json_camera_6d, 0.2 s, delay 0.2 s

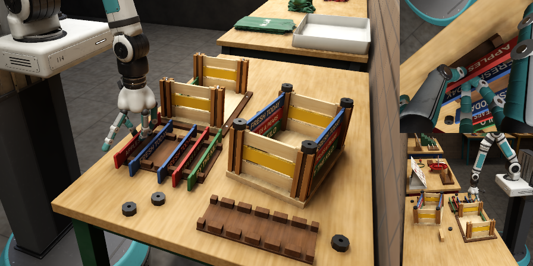R -168 4 984, 0 86 51, 94 18 -30, 5, tips 0 -12 147, 110 -36 132, 7 8 147, -6 8 148, -112 -37 130. Base. Camera 558, 0 -86 -51
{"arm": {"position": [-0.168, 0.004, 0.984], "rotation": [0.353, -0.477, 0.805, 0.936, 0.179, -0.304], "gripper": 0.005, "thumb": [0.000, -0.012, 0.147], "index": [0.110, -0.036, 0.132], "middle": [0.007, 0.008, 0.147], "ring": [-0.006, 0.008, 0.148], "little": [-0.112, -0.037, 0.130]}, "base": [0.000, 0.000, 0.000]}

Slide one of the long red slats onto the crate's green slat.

{"arm": {"position": [-0.165, -0.083, 0.944], "rotation": [0.353, -0.477, 0.805, 0.935, 0.181, -0.304], "gripper": 0.007, "thumb": [0.000, 0.012, 0.131], "index": [0.101, -0.033, 0.139], "middle": [-0.007, -0.010, 0.133], "ring": [0.006, -0.008, 0.133], "little": [-0.102, -0.033, 0.138]}, "base": [0.000, 0.000, 0.000]}
